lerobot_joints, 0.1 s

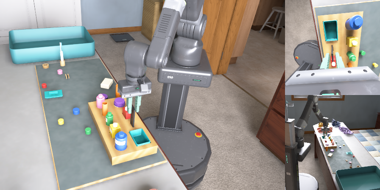R joints 19 47 93 0 40 -47, 487 -216 833, 0 0 -100, 48 -88 0, 20. Torso joints 456. Base. Camera 1246 -162 1400, -83 -3 -55, -8 99 8
{"j1.pos": 18.9, "j2.pos": 47.1, "j3.pos": 93.3, "j4.pos": -0.4, "j5.pos": 39.7, "j6.pos": -47.2, "grip.pos": 18, "t1.pos": 456.5, "forward.pos": 0.0, "left.pos": 0.0, "turn_left.pos": 0.0}

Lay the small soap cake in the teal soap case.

{"j1.pos": 20.4, "j2.pos": 43.7, "j3.pos": 94.8, "j4.pos": -0.4, "j5.pos": 41.6, "j6.pos": -47.6, "grip.pos": 18, "t1.pos": 456.5, "forward.pos": -0.2, "left.pos": 0.0, "turn_left.pos": 0.0}
